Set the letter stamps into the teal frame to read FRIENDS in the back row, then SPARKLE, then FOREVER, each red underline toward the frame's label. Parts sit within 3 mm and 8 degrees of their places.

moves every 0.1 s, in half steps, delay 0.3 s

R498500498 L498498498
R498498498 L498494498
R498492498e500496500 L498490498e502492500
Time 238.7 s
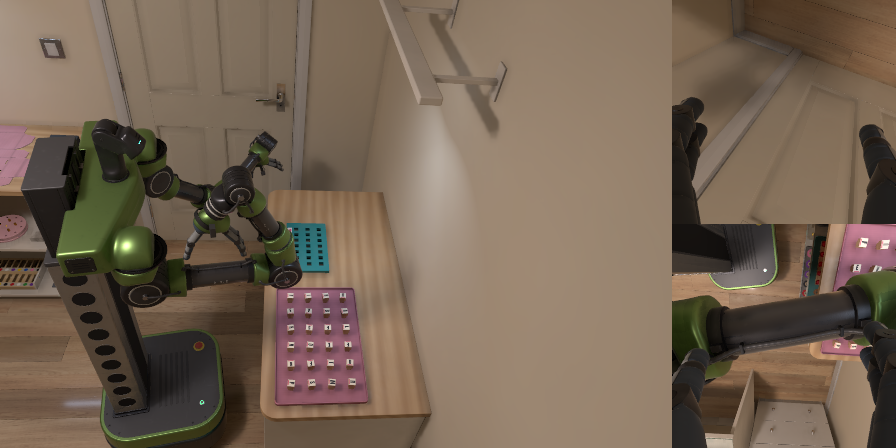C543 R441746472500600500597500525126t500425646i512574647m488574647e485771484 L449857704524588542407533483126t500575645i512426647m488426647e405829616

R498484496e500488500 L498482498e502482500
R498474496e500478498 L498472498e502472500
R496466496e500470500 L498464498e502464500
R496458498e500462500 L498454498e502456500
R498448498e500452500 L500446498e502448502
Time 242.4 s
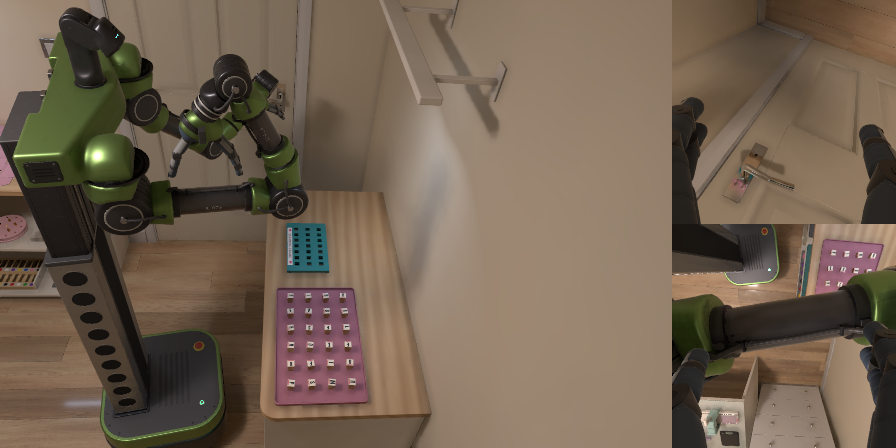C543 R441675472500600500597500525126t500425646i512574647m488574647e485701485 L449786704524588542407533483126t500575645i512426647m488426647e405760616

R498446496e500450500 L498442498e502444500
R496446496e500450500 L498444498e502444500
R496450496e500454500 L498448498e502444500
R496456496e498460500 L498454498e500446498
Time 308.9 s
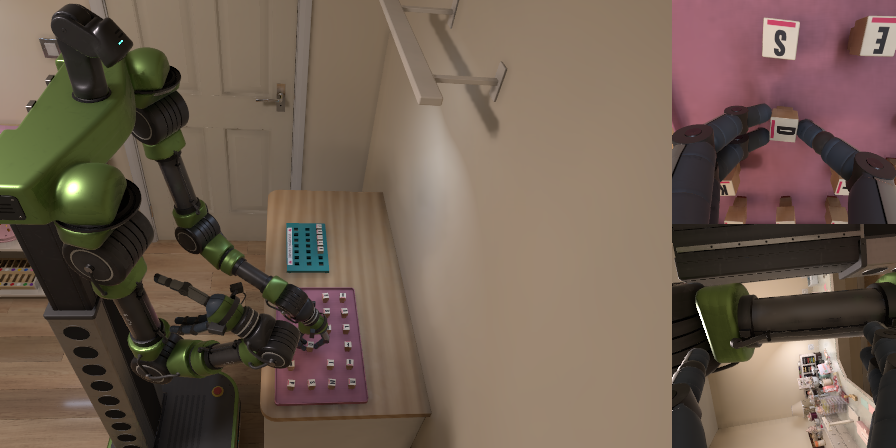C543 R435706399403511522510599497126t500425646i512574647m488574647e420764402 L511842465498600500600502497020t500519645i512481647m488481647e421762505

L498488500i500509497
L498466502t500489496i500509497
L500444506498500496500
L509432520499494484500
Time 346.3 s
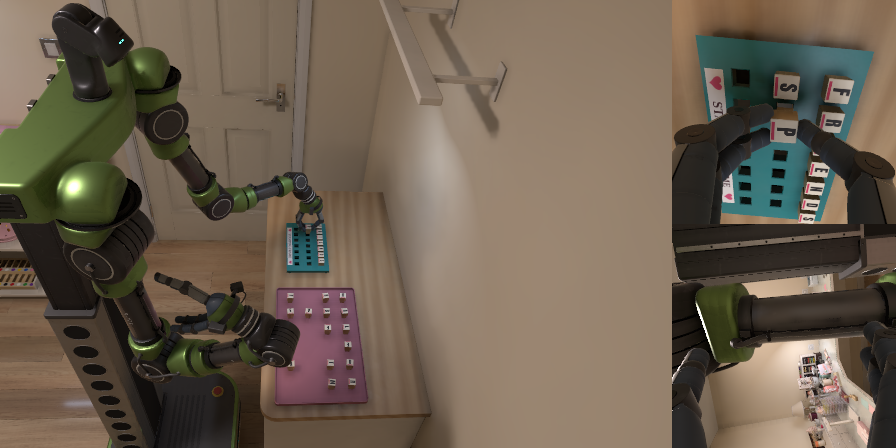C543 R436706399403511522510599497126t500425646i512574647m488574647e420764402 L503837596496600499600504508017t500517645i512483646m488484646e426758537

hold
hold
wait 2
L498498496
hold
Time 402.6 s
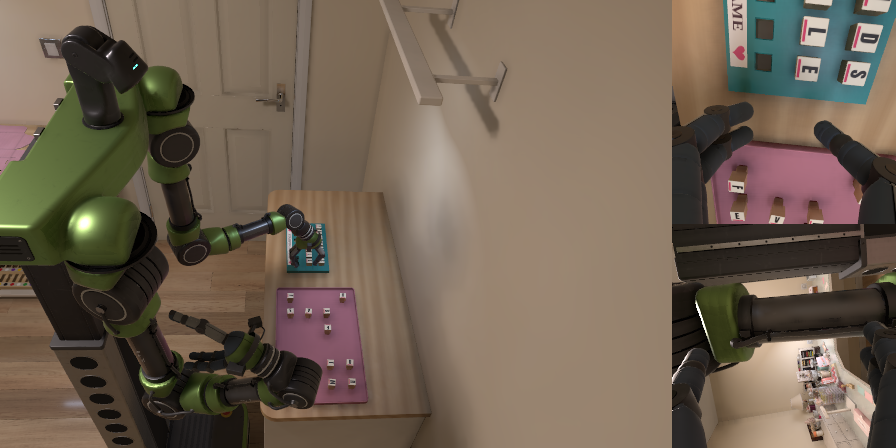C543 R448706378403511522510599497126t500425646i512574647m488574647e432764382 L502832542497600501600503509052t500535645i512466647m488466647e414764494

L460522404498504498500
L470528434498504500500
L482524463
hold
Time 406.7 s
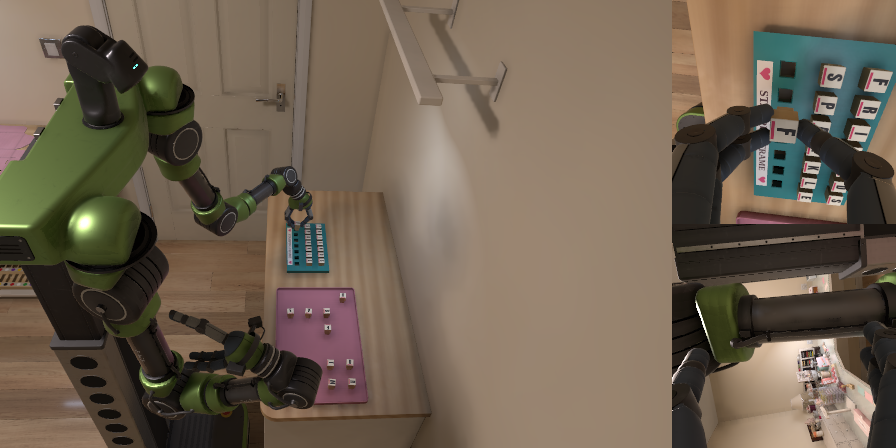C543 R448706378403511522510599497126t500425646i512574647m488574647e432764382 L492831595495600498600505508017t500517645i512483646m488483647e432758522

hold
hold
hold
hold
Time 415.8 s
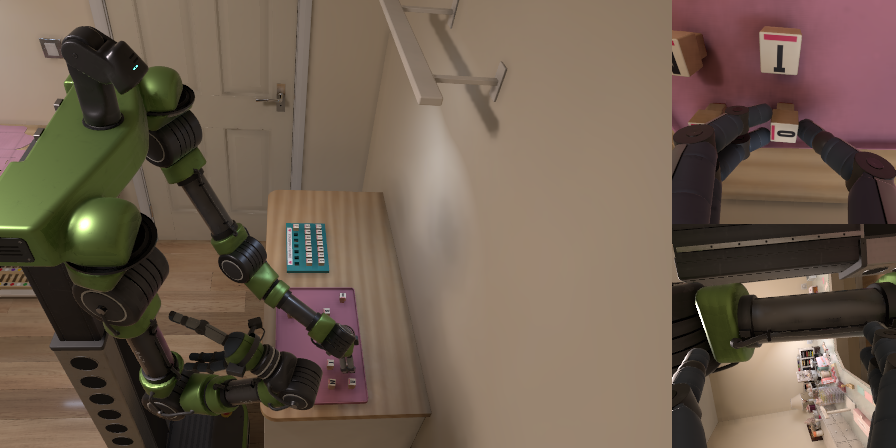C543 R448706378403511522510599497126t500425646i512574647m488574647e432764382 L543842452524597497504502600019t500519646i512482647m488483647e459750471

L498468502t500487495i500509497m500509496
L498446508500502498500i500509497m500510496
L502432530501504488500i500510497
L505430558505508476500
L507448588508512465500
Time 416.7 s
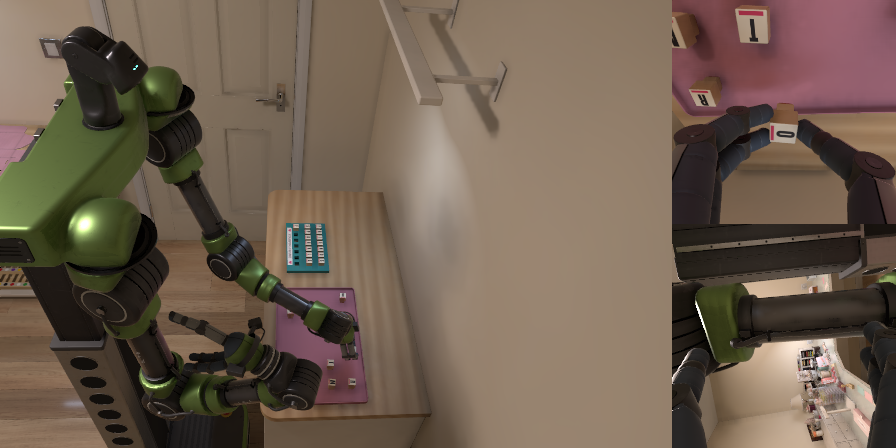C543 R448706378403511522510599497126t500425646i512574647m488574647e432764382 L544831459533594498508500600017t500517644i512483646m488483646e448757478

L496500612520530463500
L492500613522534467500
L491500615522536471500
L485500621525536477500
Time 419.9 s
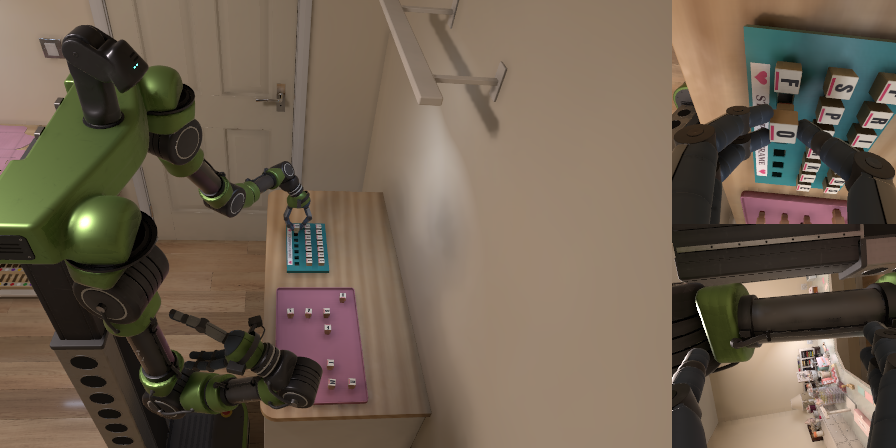C543 R448706379403511522510599497126t500425646i512574647m488574647e432764382 L491836595499597476600504509017t500517644i512483646m488483646e436752535

hold
hold
hold
L500498496
hold
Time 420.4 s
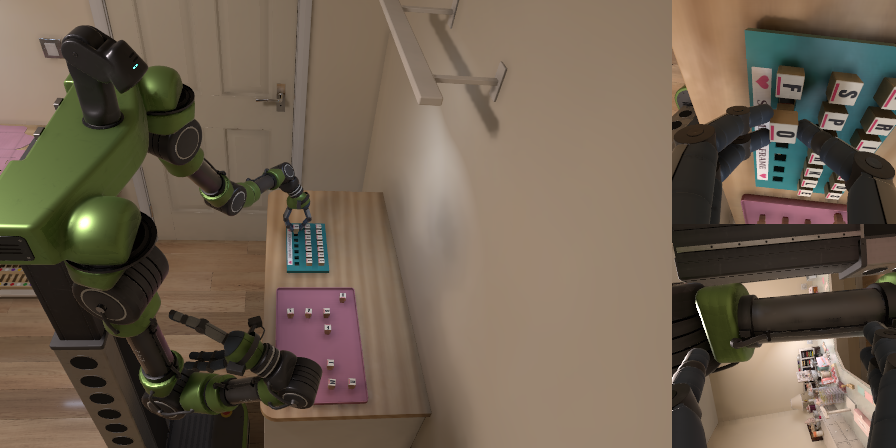C543 R448706378403511522510599497126t500425646i512574647m488574647e432764382 L491837595498597476600504509017t500517644i512483646m488483646e437752535

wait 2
L498498498500502500500
L500500496500504498500
L500504496500506498500
L500508496500506498500
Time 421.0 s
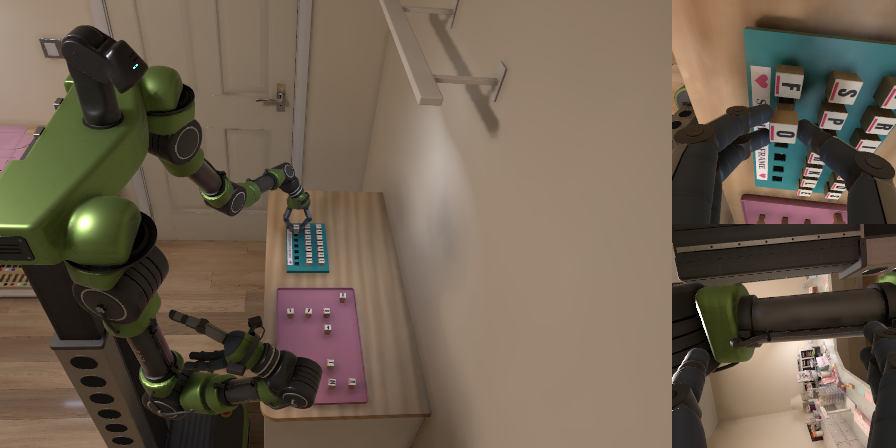C543 R448706378403511522510599497126t500425646i512574647m488574647e432764382 L491837595498597476600504509017t500517644i512483646m488483646e437752535

L498510498
L498512498
L498512498
L498512498
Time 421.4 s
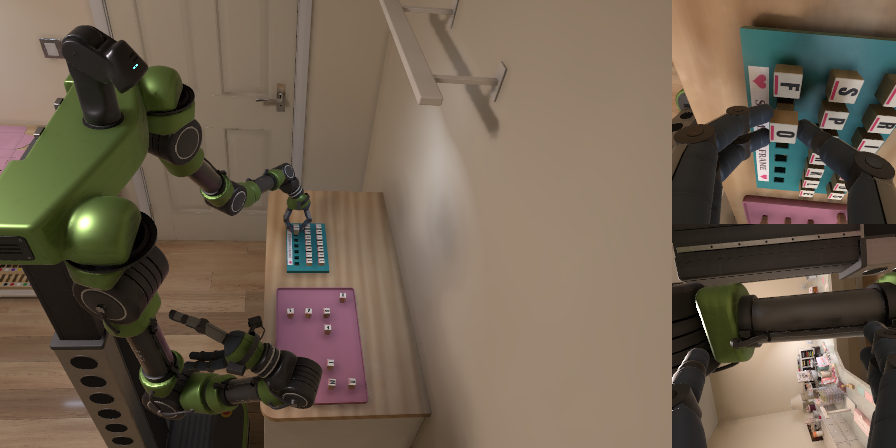C543 R448706378403511522510599497126t500425646i512574647m488574647e432764382 L491838594498597476600504506017t500517644i512483646m488483646e437751536

L498514498
L498514498
L498512498
hold
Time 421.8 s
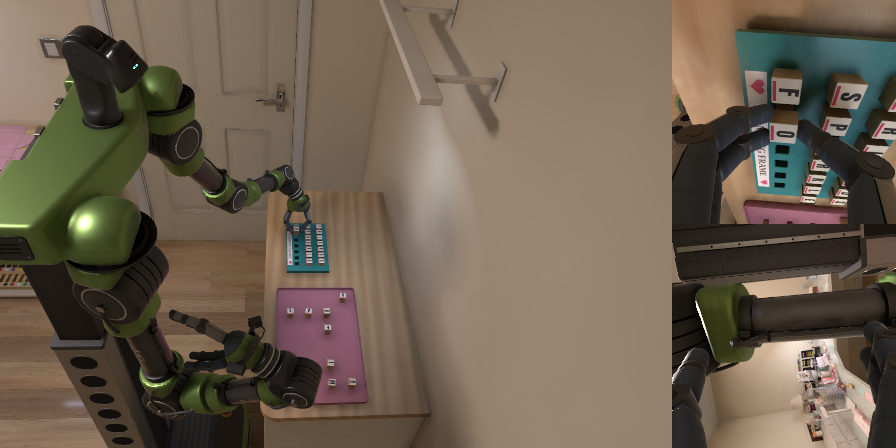C543 R448706378403511522510599497126t500425646i512574647m488574647e432764382 L491840594498597476600503505017t500517644i512483646m488483646e438750537

L500502498
hold
hold
hold
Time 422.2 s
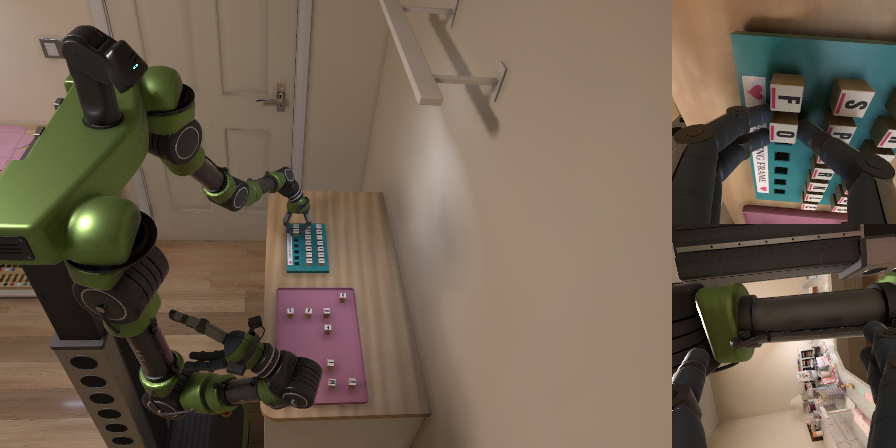C543 R448706378403511522510599497126t500425646i512574647m488574647e432764382 L491843594498597476600503505017t500517644i512483646m488483646e438749538

L498498498t500493498i500508498m500507498
L498496498t500498499i500502499m500502499
L498492498t500501500i500499500m500499500
L496486498t500502500i500497500m500498500
L498464496500502500500t500503500i500496500m500497500
L503446490500506500500t500504500i500495500m500495500
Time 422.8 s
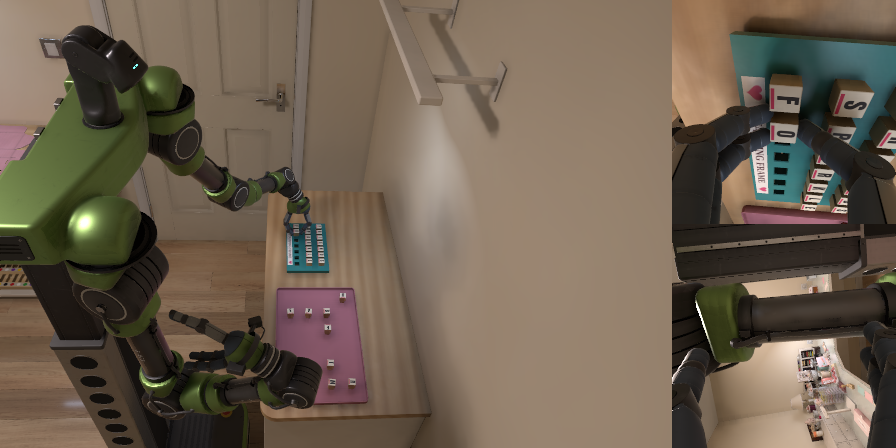C543 R448706378403511522510599497126t500425646i512574647m488574647e432764382 L491843594498597476600503505018t500518645i512482646m488483646e438749538

L518438471504518500500t500513500i500488500m500487500
L535444446506532500500t500514500i500487500m500486500
L548462429508544500500
L554478421508550500500t500506500m500494500
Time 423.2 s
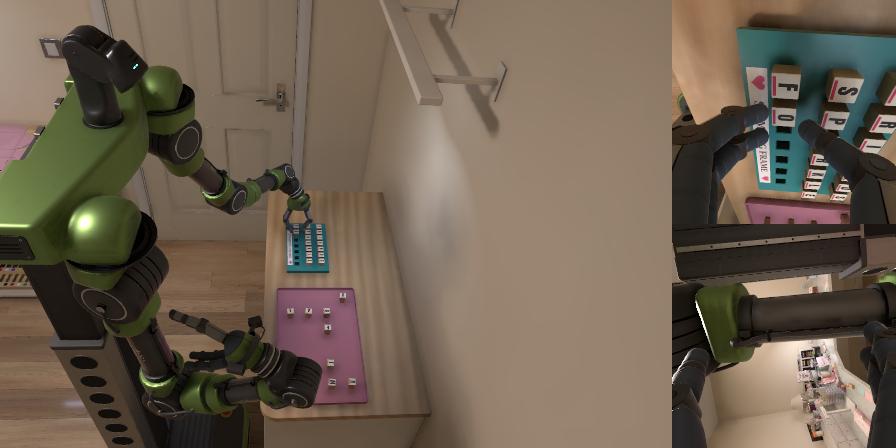C543 R448706378403511522510599497126t500425646i512574647m488574647e432764382 L492837594498597476600503503026t500522645i512478646m488479647e437751536

L553492419508552498500
L553496419506552498500
L551498419506550498500
L551498417506550498500
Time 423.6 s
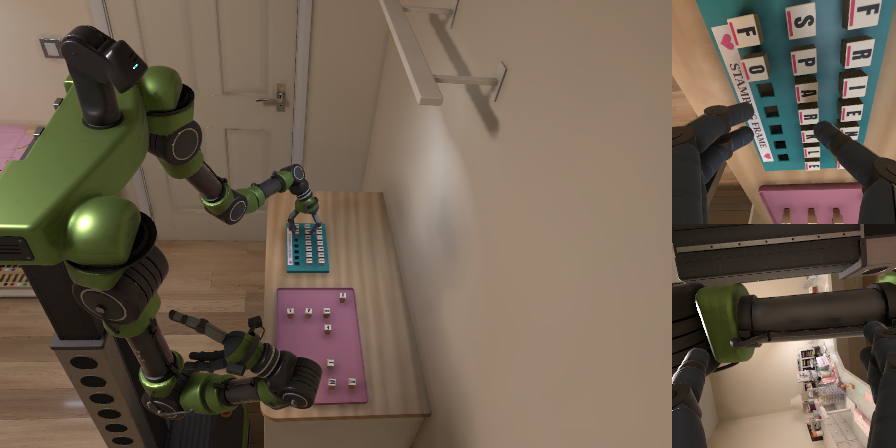C543 R448706378403511522510599497126t500425646i512574647m488574647e432764382 L499831583493598482598504480051t500535645i512466646m488466647e438754529

L551498415506550496500
L551498415506552496500
L551498415506552494500
L549498415504552494500
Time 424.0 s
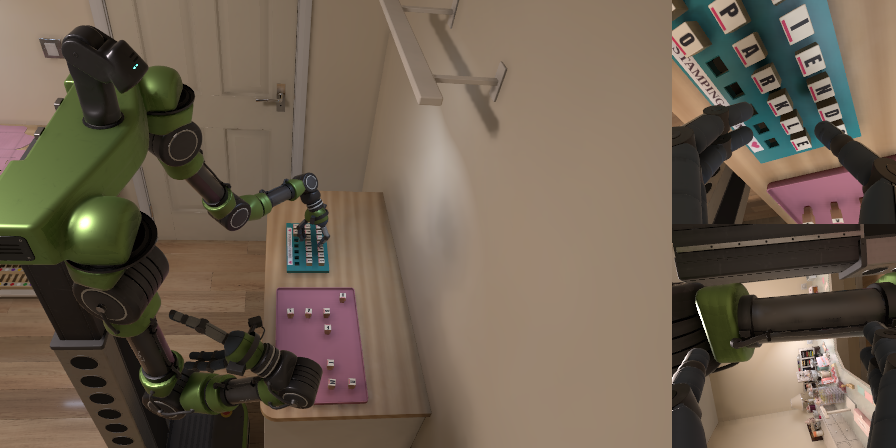C543 R448706378403511522510599497126t500425646i512574647m488574647e432764382 L508831571489599488589504454052t500535645i512466646m488466647e441755524

L549498415504552494500
L547498415504552494500
L547498413504550494500
L547498411502550494500
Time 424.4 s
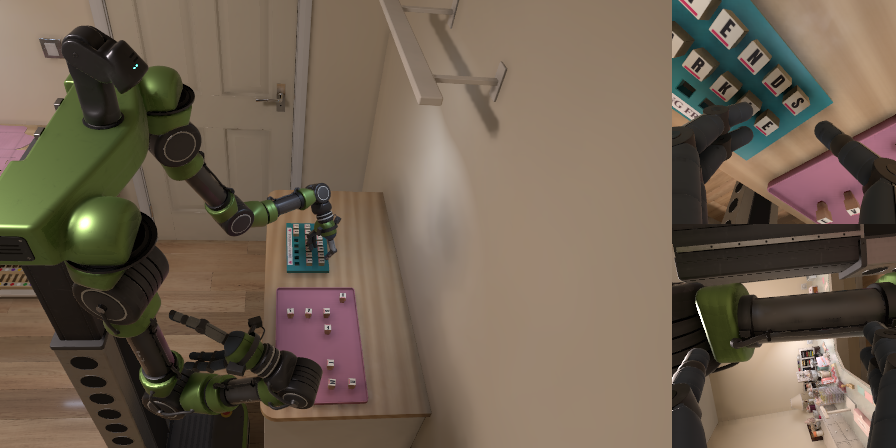C543 R448706378403511522510599497126t500425646i512574647m488574647e432764382 L516831557490599494571503430052t500535645i512466646m488466647e444756519

L547498411502550494500
L545498411502552492500
L543498411502552492500
L543498411500552492500
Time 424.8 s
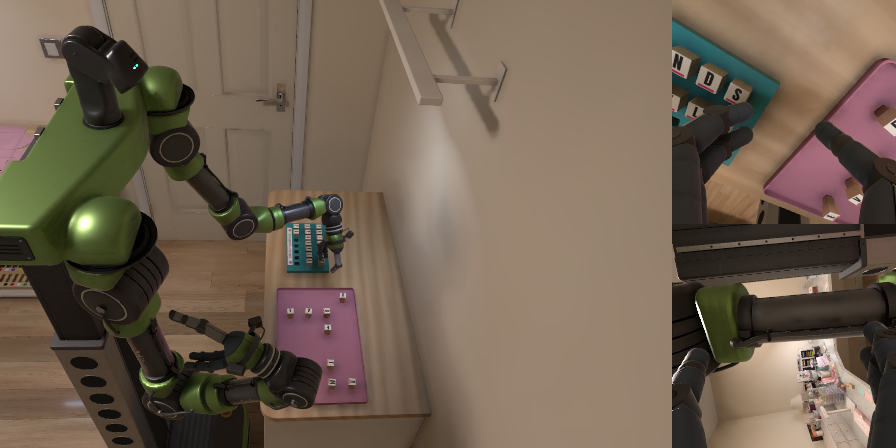C543 R448706378403511522510599497126t500425646i512574647m488574647e432764382 L524831543492600499549503413052t500535645i512466646m488466647e448755515

L541502409500550492500
L541508413500548492500
L532520426498540494500
L523528447498530496500
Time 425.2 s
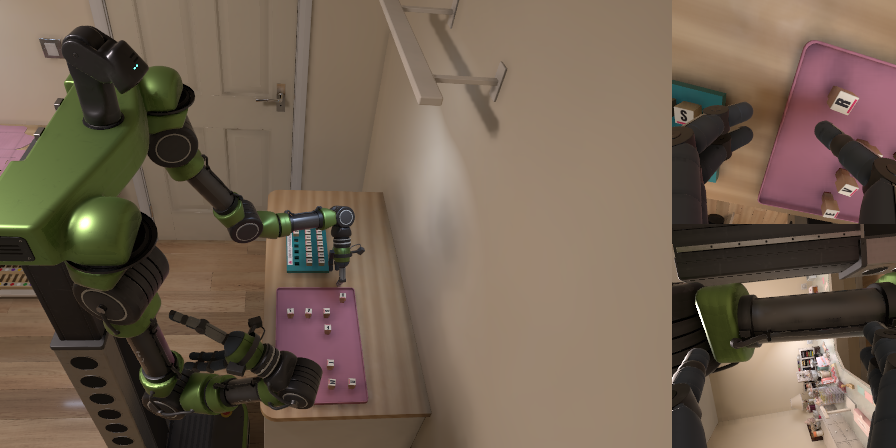C543 R448706378403511522510599497126t500425646i512574647m488574647e432764382 L532831529496600502522503403052t500535645i512466646m488466647e453754512

L512524469498518498500
hold
hold
hold
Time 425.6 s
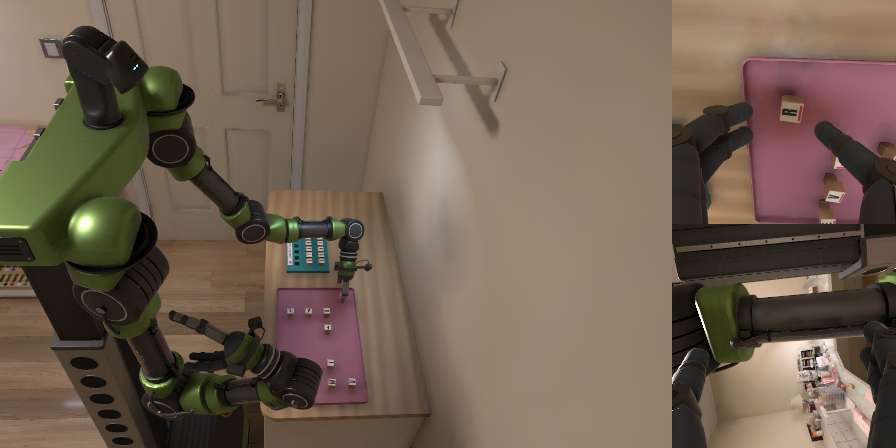C543 R448706378403511522510599497126t500425646i512574647m488574647e432764382 L537835518499600502501502400052t500535645i512466646m488466647e459752509

hold
hold
hold
L498512500t500496500i500504500m500504500
L498526500502500498500t500488500i500512500m500512500
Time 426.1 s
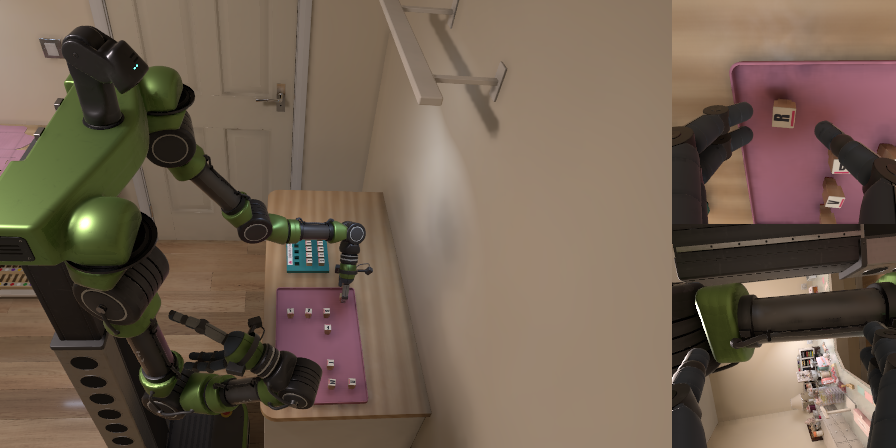C543 R448706378403511522510599497126t500425646i512574647m488574647e432764382 L538836517500600501498501400052t500535645i512466646m488466647e461751509

L498532500m500512500
L498530500t500489500i500512500m500512500
L498522500t500489500i500512500m500512500
L498514500t500498499i500502499m500503499
Lt500499500i500502500m500503500
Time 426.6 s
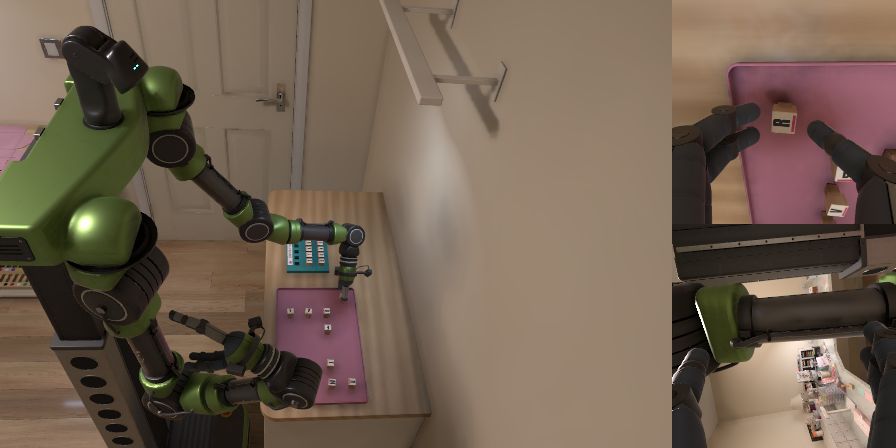C543 R448706378403511522510599497126t500425646i512574647m488574647e432764382 L538839517500600502498502400035t500526645i512474647m488474647e462750509

Lt500498499i500502499m500502499
Lt500492499i500507499m500506499
Lt500488496i500510497m500509497
L498494498t500488496i500510497m500510497
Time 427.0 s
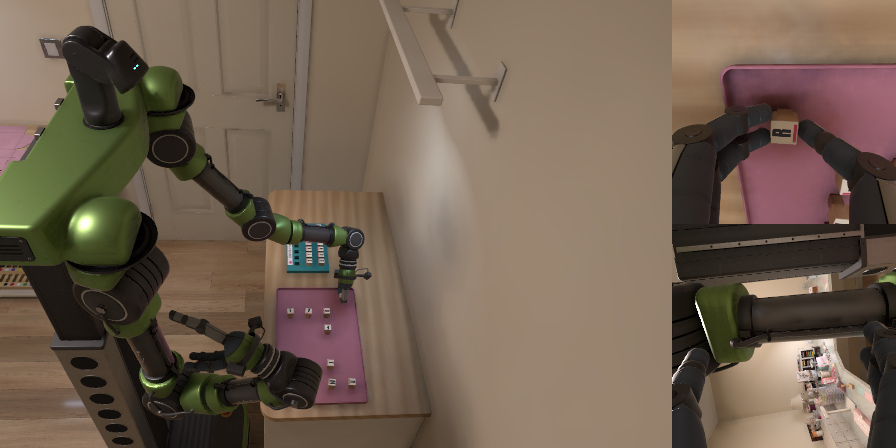C543 R448706378403511522510599497126t500425646i512574647m488574647e432764382 L538842517500600502498502400022t500520645i512481646m488482646e464749510

L498486500t500491496i500508497m500509497
L498466500t500493498i500507498m500507498
L496444504502502498500
L487428523508512494500
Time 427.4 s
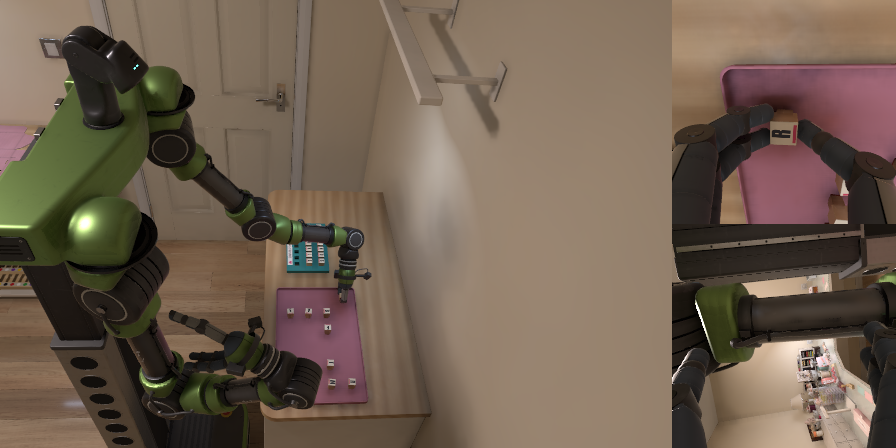C543 R448706378403511522510599497126t500425646i512574647m488574647e432764382 L538842517500600502498502400017t500517644i512483646m488484646e464749510

L476428543513524489500
L466446564519534487500t500491497i500508498m500507498
L460470574521540487500t500490496i500509497m500508497
L458488579521544489500t500488496i500510497m500509497
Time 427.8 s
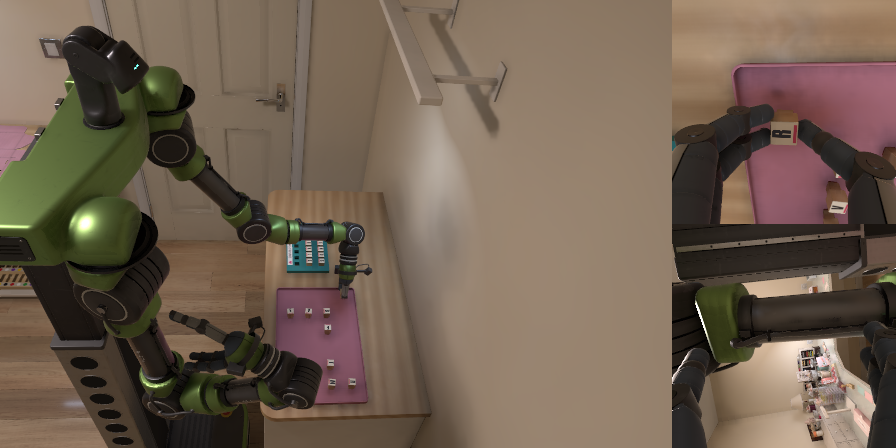C543 R448706378403511522510599497126t500425646i512574647m488574647e432764382 L538835518502600503497503400017t500518645i512483646m488484646e459752508

L458496579522546491500t500491497i500508497m500508497
L456498579520546493500t500493498i500507498m500506498
L452500579520548495500
L450498579518548497500
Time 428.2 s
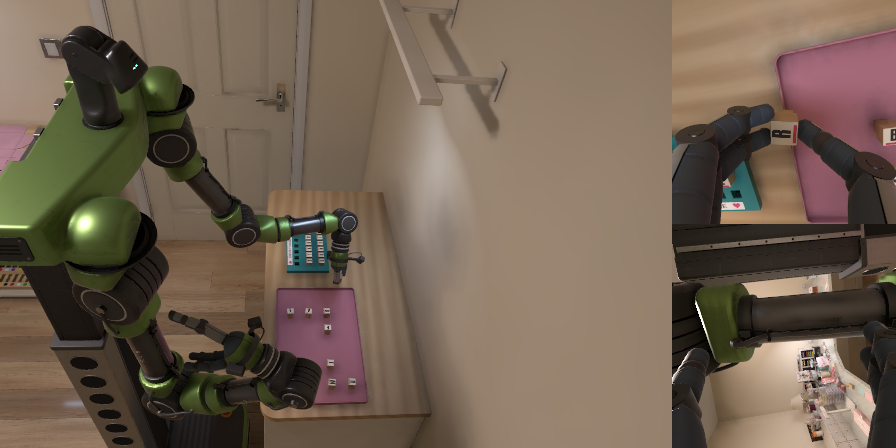C543 R448706378403511522510599497126t500425646i512574647m488574647e432764382 L532829529511599513477515404017t500518645i512483646m488484646e451756508

L450498579516550499500
L448498579514550501500
L448498579512550503500t500492497
L446498579508550506500
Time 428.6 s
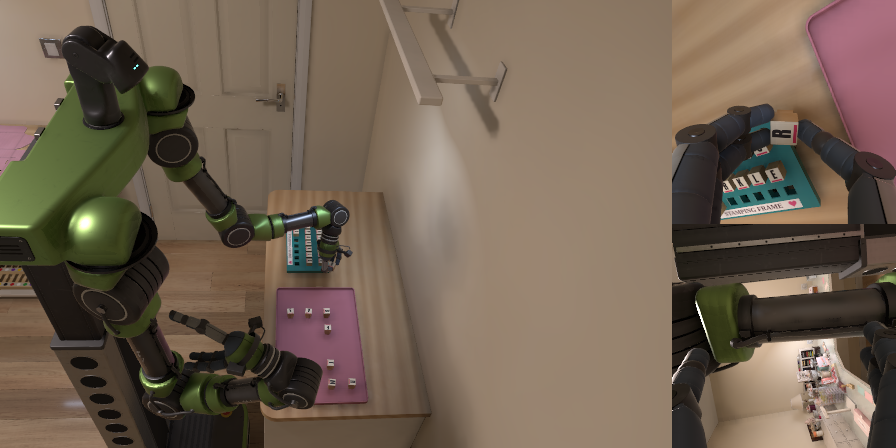C543 R448706378403511522510599497126t500425646i512574647m488574647e432764381 L526829542519596519454526415017t500518645i512483646m488484646e446757509

L444498577507550510500
L442498577505550512500
L440498576503550514500
L438498576501550516500t500491497i500508497m500508497
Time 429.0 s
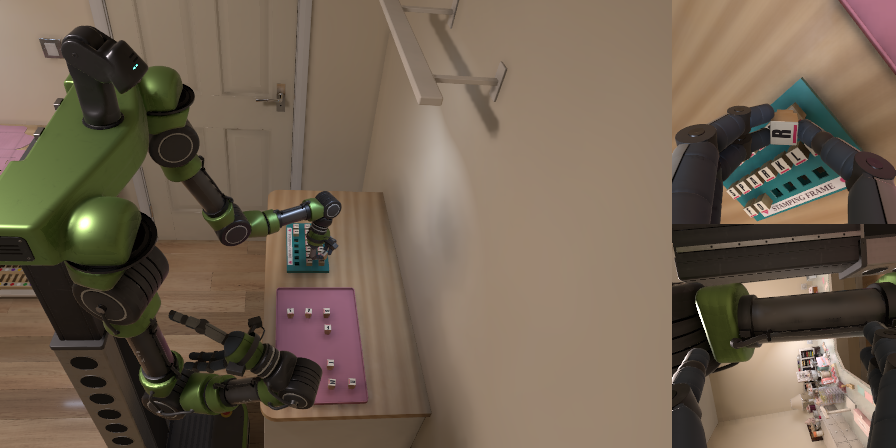C543 R448706378403511522510599497126t500425646i512574647m488574647e432764381 L518829555524595519432530433017t500518645i512483647m488484646e444758512

L436498574497550520500t500489496i500510496m500509497
L436498574495548522500
L434500574491546523500
L434512572489544525500
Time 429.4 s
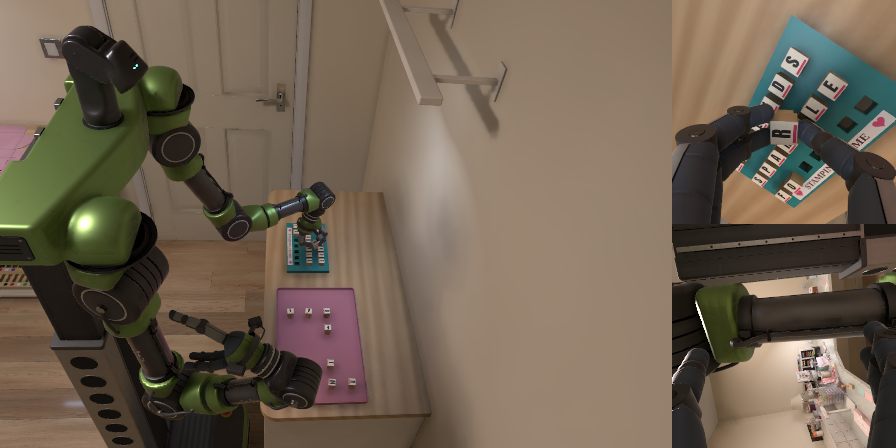C543 R448706378403511522510599497126t500425646i512574647m488574647e432764382 L508829568522596514414526456017t500518645i512483647m488484646e443757516

L438526568487540523500
L453542549491530519500
L470548528
L484538509498508506500
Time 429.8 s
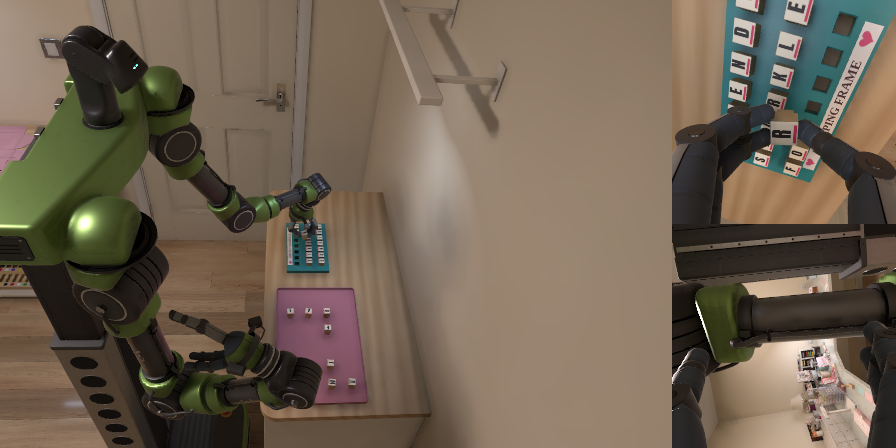C543 R448706378403511522510599497126t500425646i512574647m488574647e432764382 L498829580513599505403514479017t500518645i512484646m488484646e446754523

hold
Lt500493498i500506498m500506498
hold
hold
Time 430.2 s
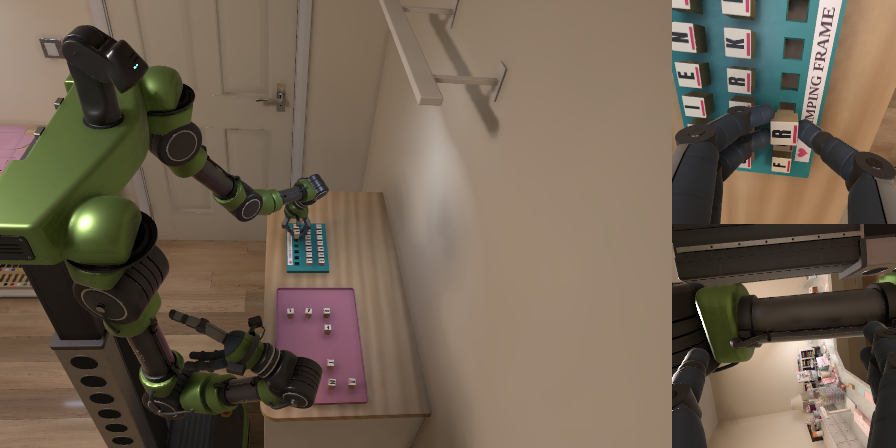C543 R448706378403511522510599497126t500425646i512574647m488574647e432764382 L492837586505600500400505492017t500518645i512484646m488484646e450750530

hold
L500500498500504500500
L502504498500510502500
L502508498500514502500
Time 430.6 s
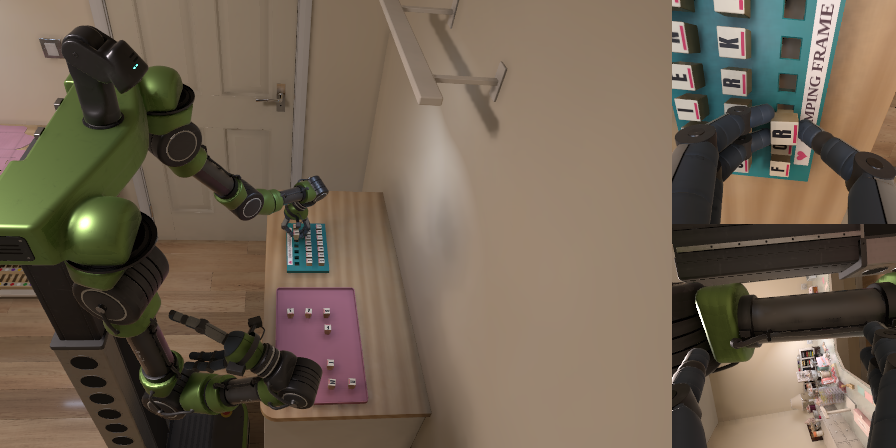C543 R448706378403511522510599497126t500425646i512574647m488574647e432764381 L492837586505600500400505492017t500518645i512483646m488484646e450749530

L502510498
L500512498
L498512498
L498512498
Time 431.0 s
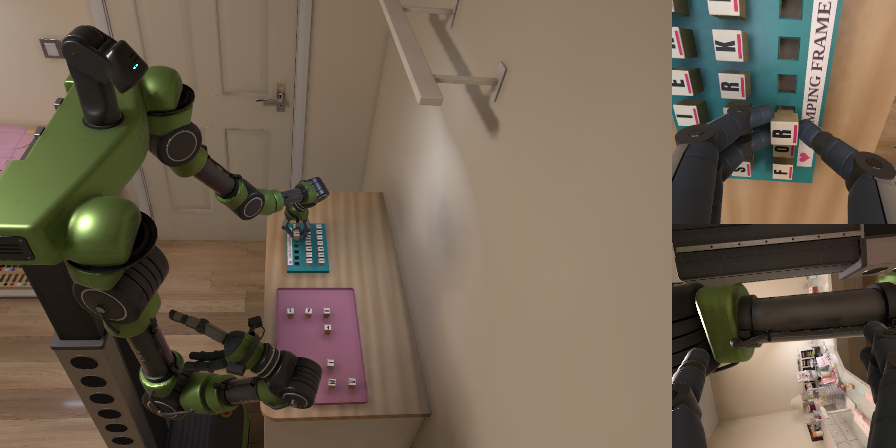C543 R448706378403511522510599497126t500425646i512574647m488574647e432764381 L492839586504600500400504497017t500518645i512483646m488484646e451749530

L498512498
L500512498
L498514498
L498510498
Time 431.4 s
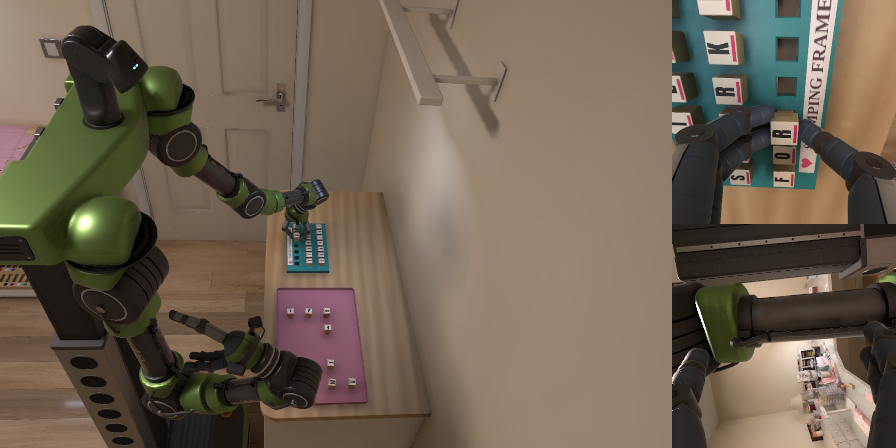C543 R448706378403511522510599497126t500425646i512574647m488574647e432764381 L492841586504600499400504499017t500518645i512483646m488484646e452748531

L498506498
hold
Lt500491497i500508498
Lt500489496i500509497m500507497
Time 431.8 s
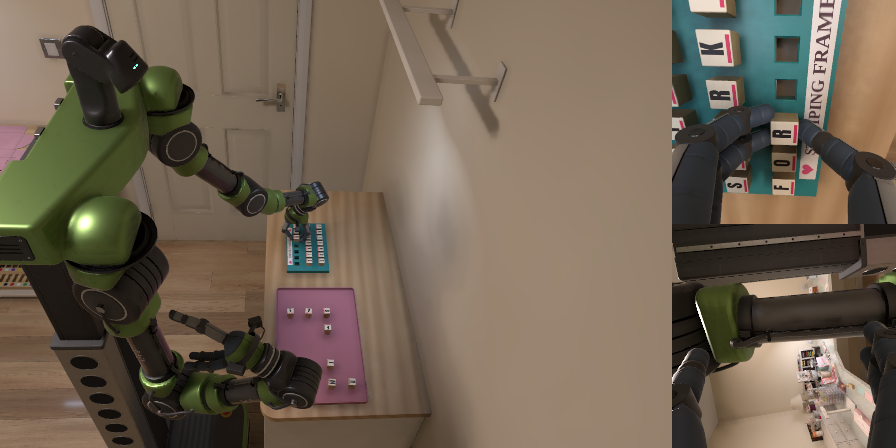C543 R448706378403511522510599497126t500425646i512574647m488574647e432764381 L492843586504600499400504498017t500518645i512483646m488484646e453747532

Lt500488495m500509497
Lt500492497i500507498m500506498
Lt500498500i500502500m500502500
L498498498t500501500i500499500m500499500
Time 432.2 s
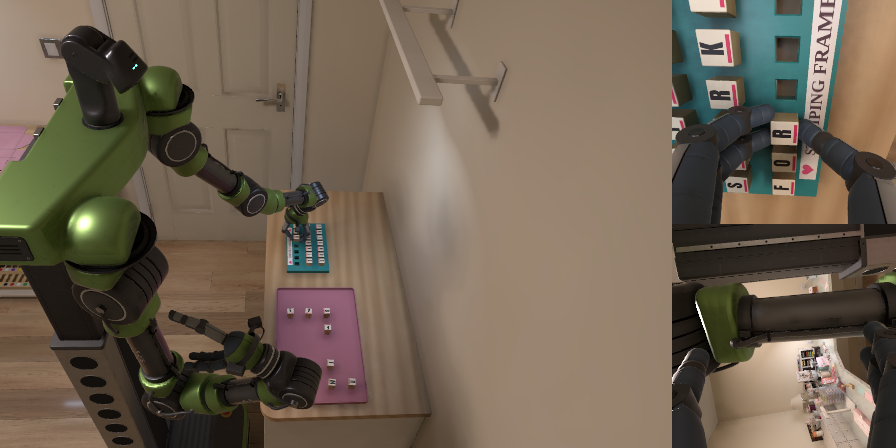C543 R448706378403511522510599497126t500425646i512574647m488574647e432764381 L492843586504600500400504498017t500518645i512484646m488484646e453747532

L498494498500500502500t500502500i500498500m500497500
L498486498t500503500i500496500m500496500
L498466498t500504500i500494500m500494500
L500448492502496498500t500513500i500487500m500484500
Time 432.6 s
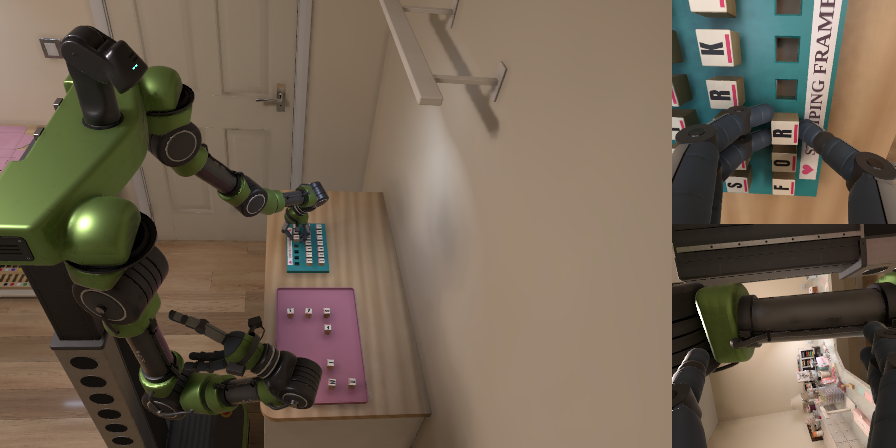C543 R448706378403511522510599497126t500425646i512574647m488574647e432764382 L492843586504600500400504498019t500520645i512483647m488484646e453747532

L502440474508488492500t500514500i500486500m500484500
L507442455511478485500m500488500
L508458437515468479500
L512476427515462477500
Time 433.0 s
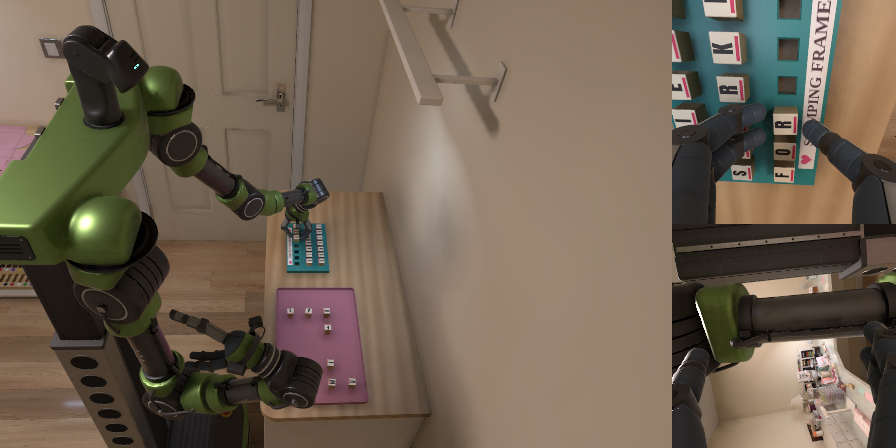C543 R448706378403511522510599497126t500425646i512574647m488574647e432764382 L492838586504600500400504497036t500527645i512474647m488474646e451749530

L511490421513460475500
L511496419511458475500
L509498419509456477500
L507498419507454478500
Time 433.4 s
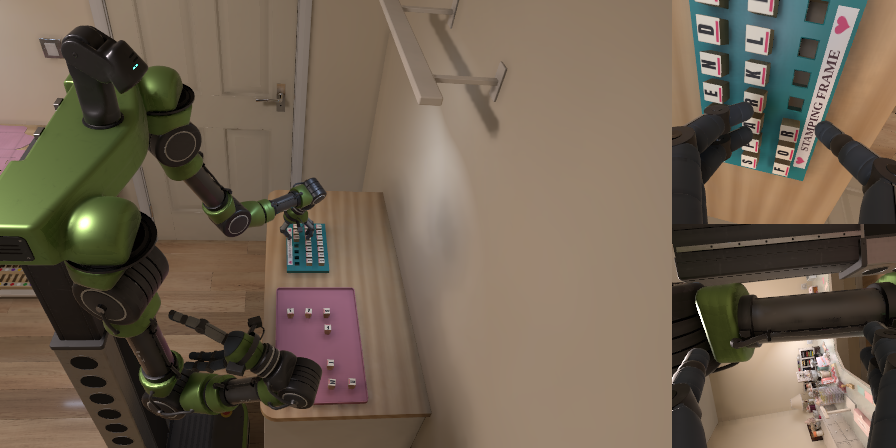C543 R448706378403511522510599497126t500425646i512574647m488574647e432764382 L494832576514599510403515481052t500535645i512466647m488466646e442756519

L505498420505454480500
L505500418503452480500
L503500416501452482500
L503500416497452484500
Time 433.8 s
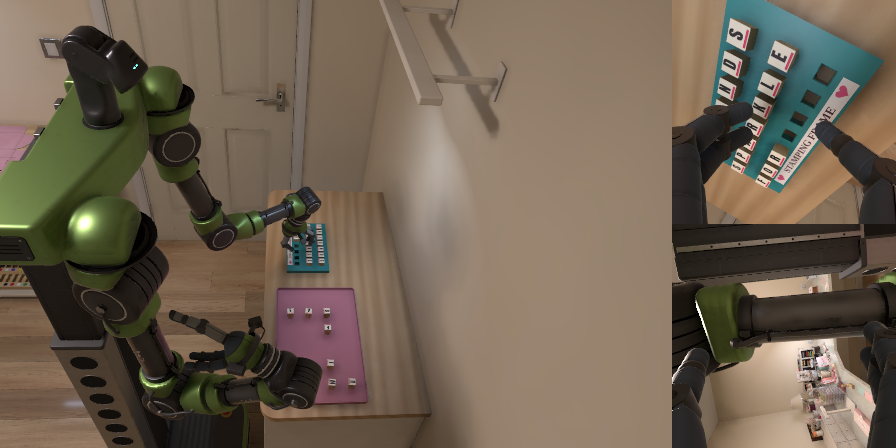C543 R448706378403511522510599497126t500425646i512574647m488574647e432764382 L497831564522595520413529460052t500535645i512466647m488466646e433761508

L501500416495452486500
L499500416493450486500
L497500416489450489500
L497498414487450491500
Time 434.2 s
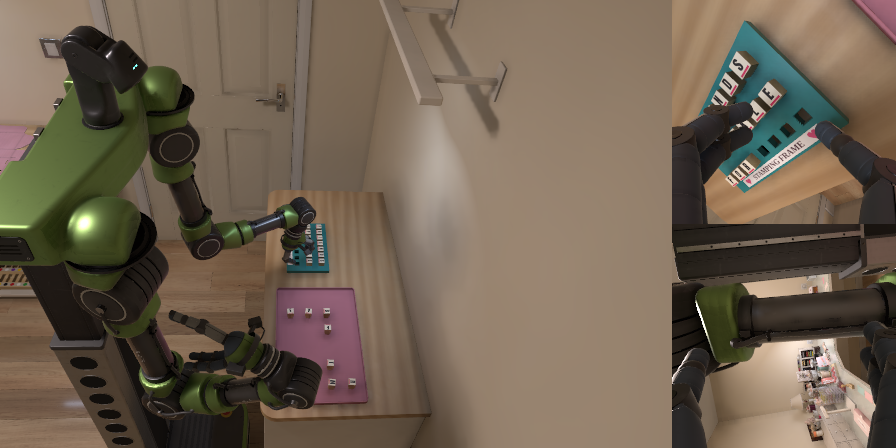C543 R448706378403511522510599497126t500425646i512574647m488574647e432764382 L498831551525593527430537439052t500535645i512466647m488466646e425763501

L495498414486452493500
L493498412484452495500
L491498412482452497500
L491498412478454499500
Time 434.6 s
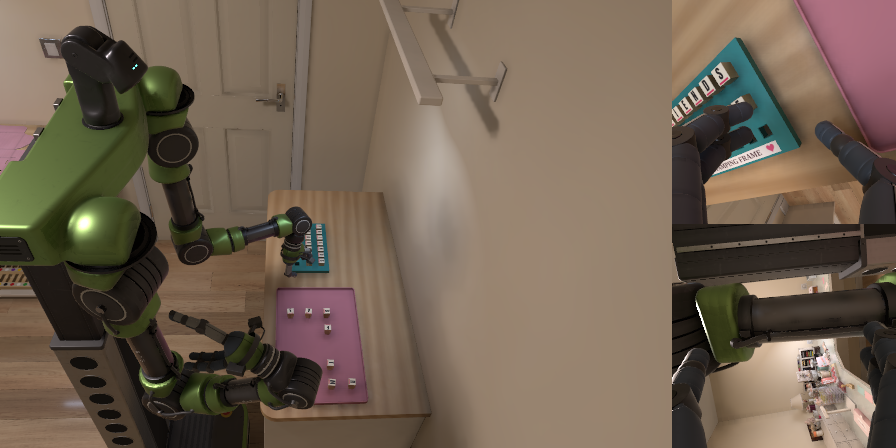C543 R448706378403511522510599497126t500425646i512574647m488574647e432764381 L498831537523593529452537420052t500535645i512466647m488466646e418764496

L491498414476454501500
L489500412474456503500
L487500415474456507500
L487500413473458510500
